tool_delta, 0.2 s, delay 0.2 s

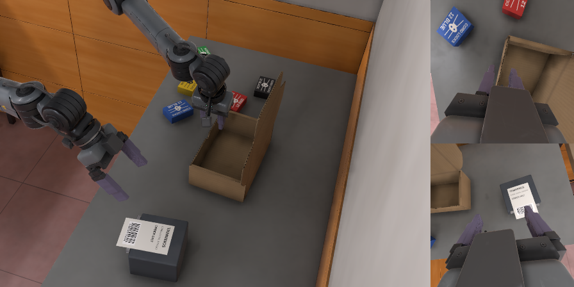R -130 916 744, 62 76 -19, -30 0 -96, 94. L 57 998 1017, 9 97 23, 94 0 -33, 34. Camera 1092, 4 73 68, 100 -6 0

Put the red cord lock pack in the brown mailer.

R500499500 L590506498498506508544
